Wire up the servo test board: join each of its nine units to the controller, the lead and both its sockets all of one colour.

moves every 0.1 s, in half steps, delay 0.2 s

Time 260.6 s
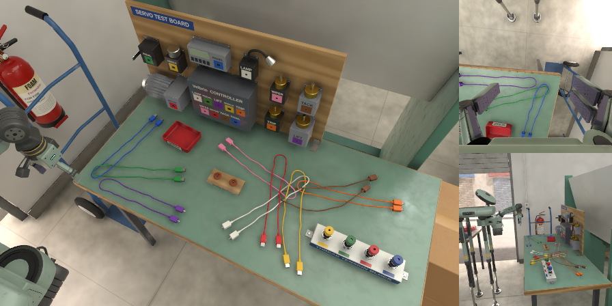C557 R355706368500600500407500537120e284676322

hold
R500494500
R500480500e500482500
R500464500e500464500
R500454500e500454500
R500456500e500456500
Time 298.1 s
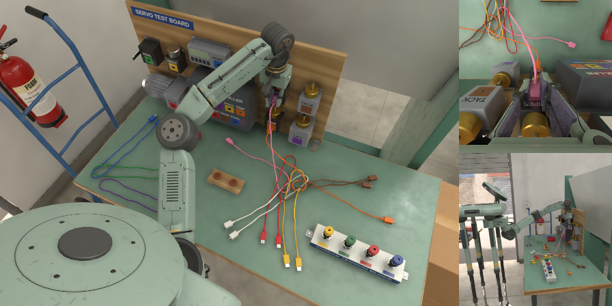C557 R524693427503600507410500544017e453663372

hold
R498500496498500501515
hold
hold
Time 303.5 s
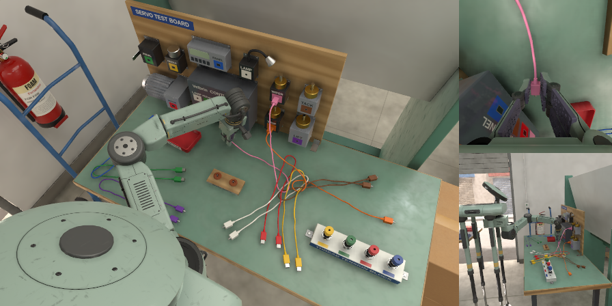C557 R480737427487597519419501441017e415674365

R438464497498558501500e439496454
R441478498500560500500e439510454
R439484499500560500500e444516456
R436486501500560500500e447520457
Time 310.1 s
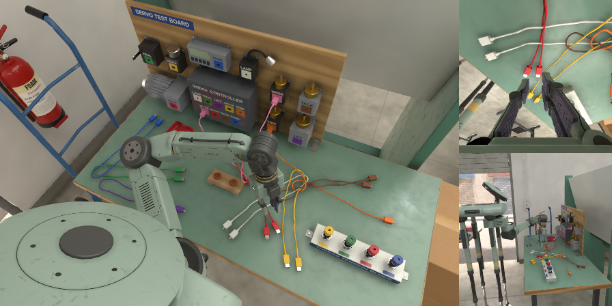C557 R520727342508598480591501541024e429688374

R510542488
R503520496
R500504500
hold
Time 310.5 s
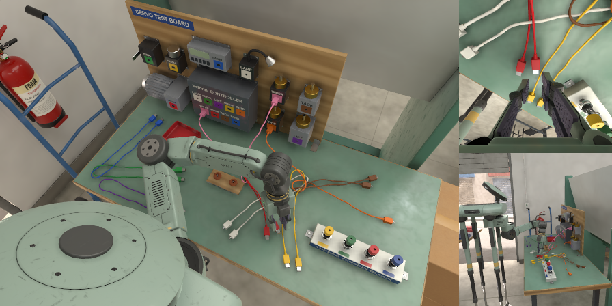C557 R523736337507597479594500535024e433692376

hold
hold
R501518502500496500500
R502536504500494500500
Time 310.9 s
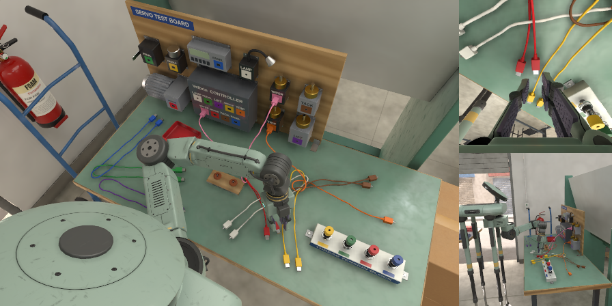C557 R523736337508597479594500535024e433692376

R501542502
R500540500
R500530500e497510499
R499520503e493502499
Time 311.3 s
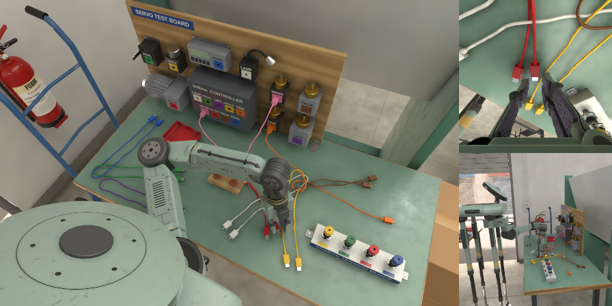C557 R524744338508597479593500537024e432697376

R496508511
R492502520
R490500525
R488500526
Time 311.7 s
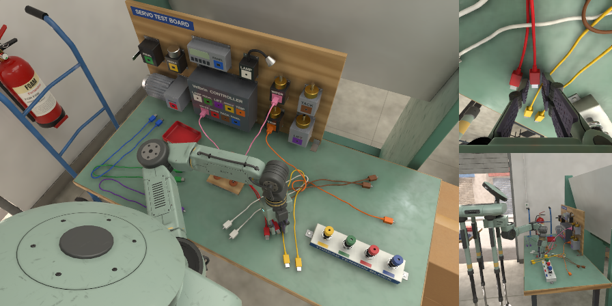C557 R523747340508597479593500537024e431697375

R489500523
R491500522
R494500514
hold
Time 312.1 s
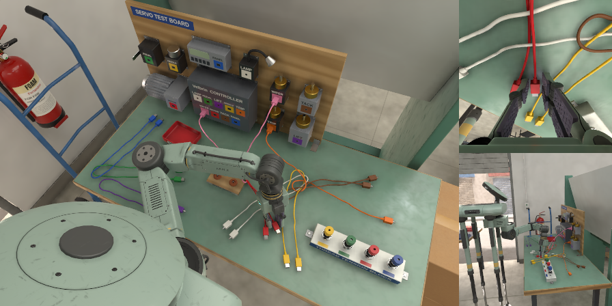C557 R520747345508597479593500537024e427698374

hold
hold
R504500494507500501500
R504500491513500503476
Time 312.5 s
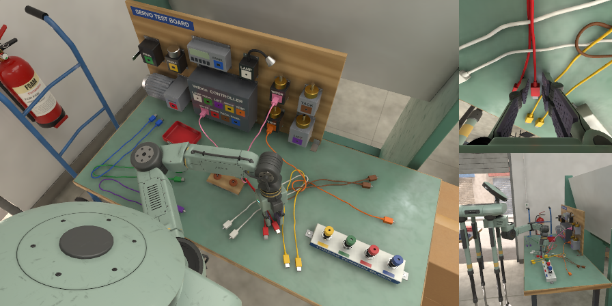C557 R520747346508597479593500537024e427698374

R503500492511500504500
hold
hold
hold
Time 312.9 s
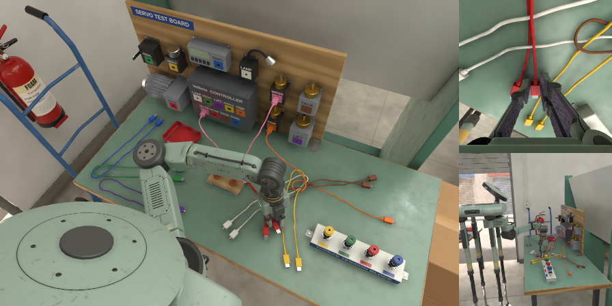C557 R521747345507599486593499537018e429695375

hold
hold
hold
R497474504498498501500
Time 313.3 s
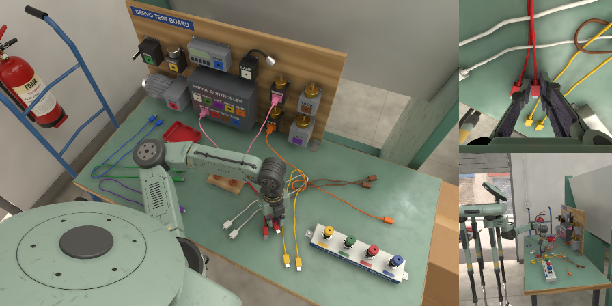C557 R521747345507599485593499537017e429695375

R492446511498496501500e488468495
R479422530500482500500
R467412550500466500500
R454416565497452499500
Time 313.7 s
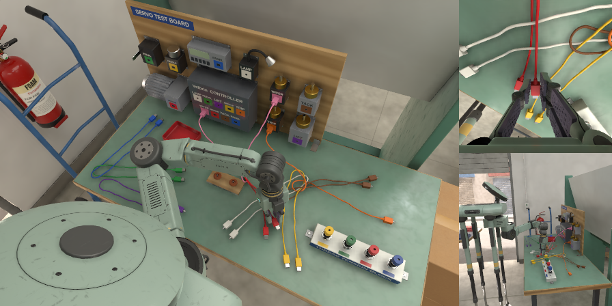C557 R519737348507599486590500543017e426690373

R446430574497444499500e430466459
R443444578500440500500e428468455
R444454575500440500500e436476456
R444464571499440498500e444480456
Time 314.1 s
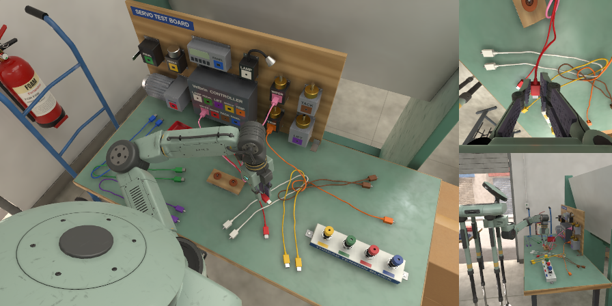C557 R506720365514598489562499578017e412683365

R444472566499440498500e452480457
R443478564500442500500e455484460
R443482564500442500500e460482460
R442488563502440499500e461484459
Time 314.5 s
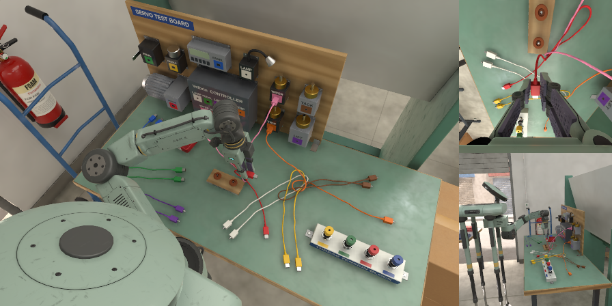C557 R494714379519598496523500597017e401679356

R441492561502440499500e467484461
R439494562502440499500e470488463
R437498563501440497500e474490466
R438504564501442497500e479490471
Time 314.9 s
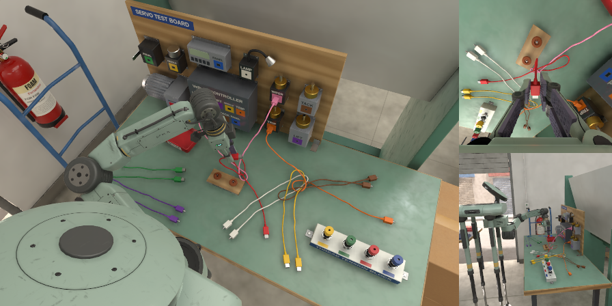C557 R481712393520598505478500597017e393676347

R435510566502442499500e483490475
R434518569502440499500e485496479
R434526573502440499500e492498488
R443540582503442501500e501502502
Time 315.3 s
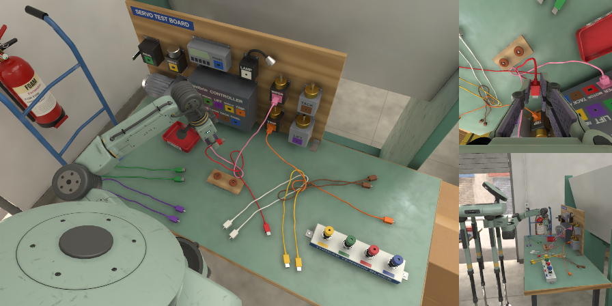C557 R467715407517598514438500578017e389675342

R452554591503444501500e512508519
R477564592503454501500e523520538
R500564589503464501500e532522546
R519544573503480501500e540516549
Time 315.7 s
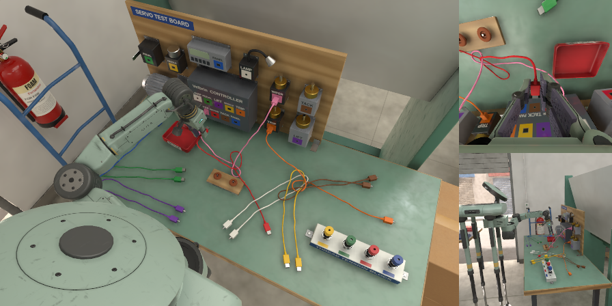C557 R458725424512597519415500552017e391677346

R524522553e535510538
R516508528e519504520
hold
hold
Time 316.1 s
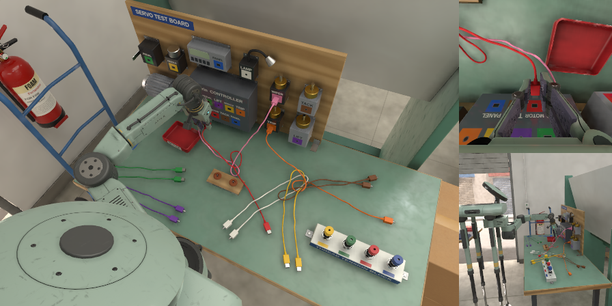C557 R462732436509597521410499544017e398679354

hold
R507498510498500501500
R512498519496498502500
R513500522
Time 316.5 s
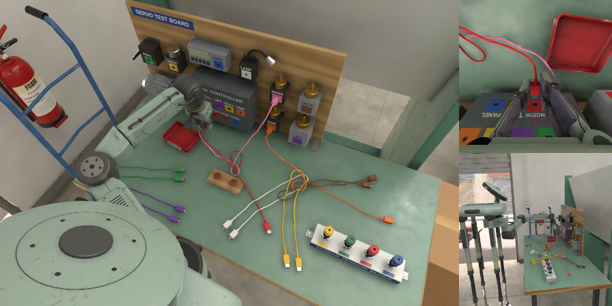C557 R463731438509597520410499544017e399680355

R511500521
R508500516
R508500516
R511500517
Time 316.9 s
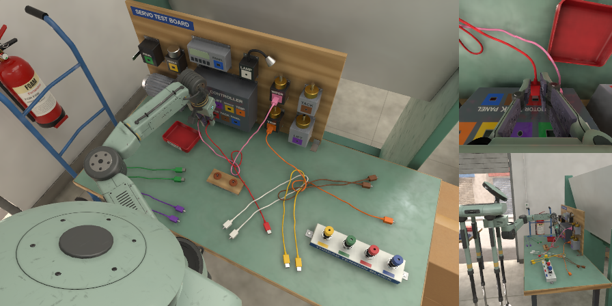C557 R465732441509598519410499544017e404680359

R509498518
R512500523
R513500525
R513500522
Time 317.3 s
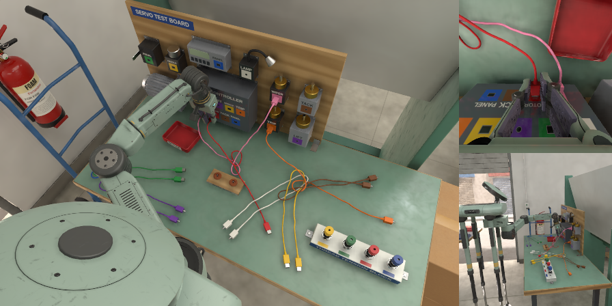C557 R466731444508598518410499544017e407681361

hold
hold
R507498510
R503498501e495492494
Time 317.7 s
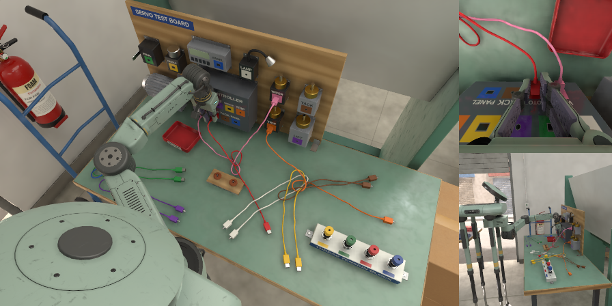C557 R466732445508598518410499543017e408681362

R498498492
R498498492
R498498492
hold
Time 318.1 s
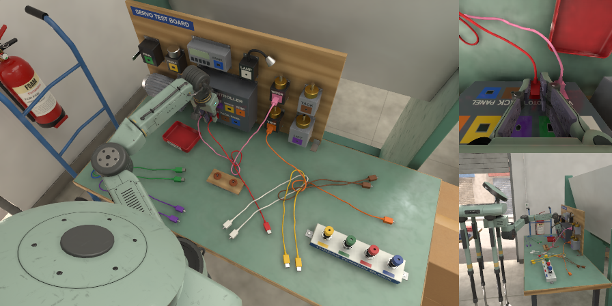C557 R466732445508598520410499543017e407680361

hold
R498496492497502499515
hold
R498498496
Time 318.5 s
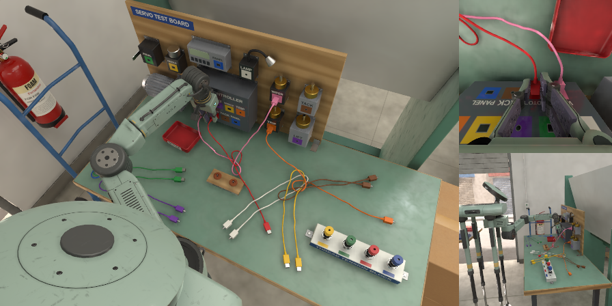C557 R466732445509598520410499544020e406680361

hold
hold
hold
R495492489500500500520
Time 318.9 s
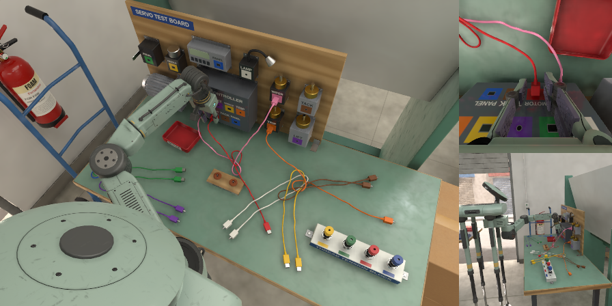C557 R466731444509598519410500544032e406680360

R484476472
R462464461
R439464459500502500500e451482451
R415472473500506500500e451490451
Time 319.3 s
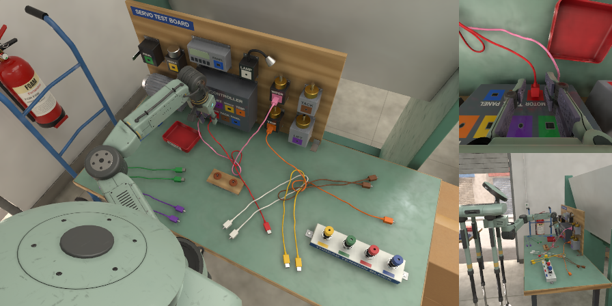C557 R462727439509598520410499544043e401678356

R394480497500508500500e459500458
R383490521499510498500e470510472
R383496539499512498500e486516489
R385504547500512500500e497518504
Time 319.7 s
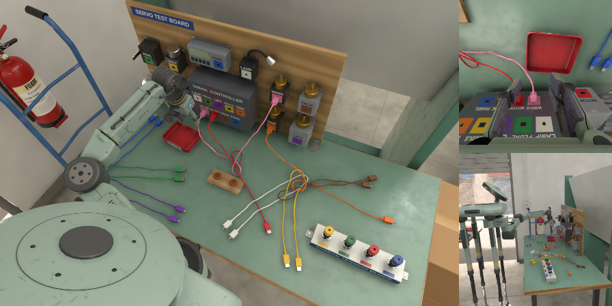C557 R441722438511597520413500549052e392678347

R387514552500510500500e507520514
R395528553500508500500e514526524
R408544548501508502500e517530525
R436554537e513528518
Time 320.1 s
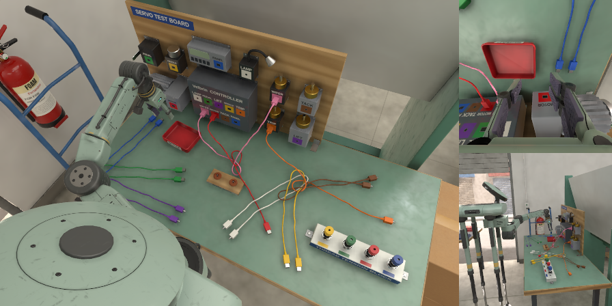C557 R416725448514597518417501556052e393683350

R462556522501502502500
R485542510
R496520504
hold
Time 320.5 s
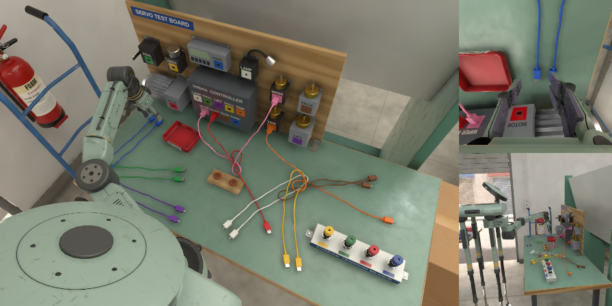C557 R406736453514597517419501558052e395689353

hold
R500518500501500502478
R500536500
R502544499
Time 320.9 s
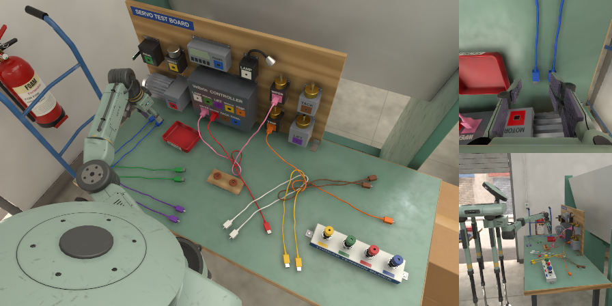C557 R406738454513597518419500558052e395690353

R502540499
R500532500
R500522500
hold
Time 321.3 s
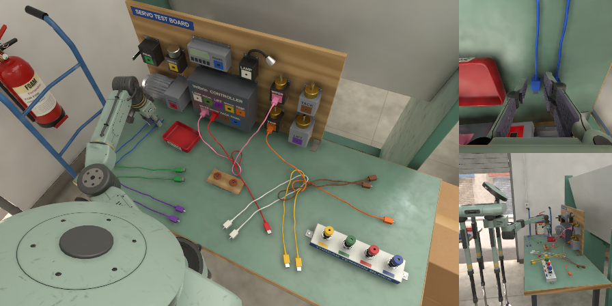C557 R406746454513597518419500558030e394694352

R500502500
R500500500500500500470e500494500
Re500492500
hold
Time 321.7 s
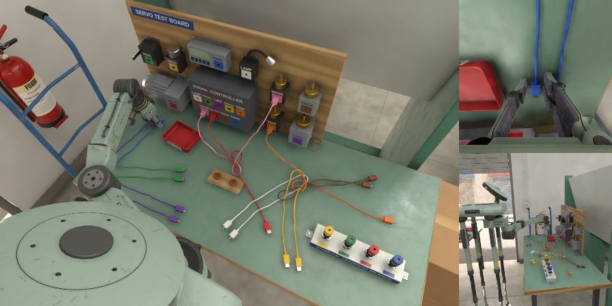C557 R406747453513597518419500558029e394695352

hold
hold
hold
hold
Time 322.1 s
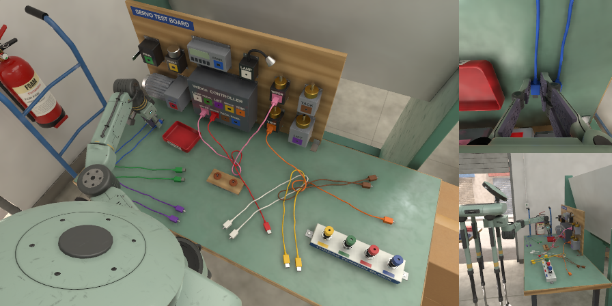C557 R406747454513597518419500558017e394694352

hold
R508474494
R519448484
R539428462
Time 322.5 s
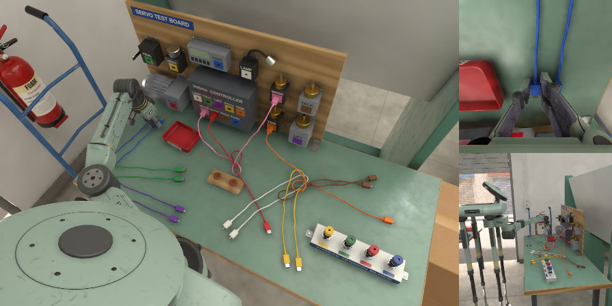C557 R408744453513597518419500558017e394693352

R561426443500498500500e471458461
R577432430500494500500e471456456
R589440424499494498500e477458458
R595450421498494496500e485460465
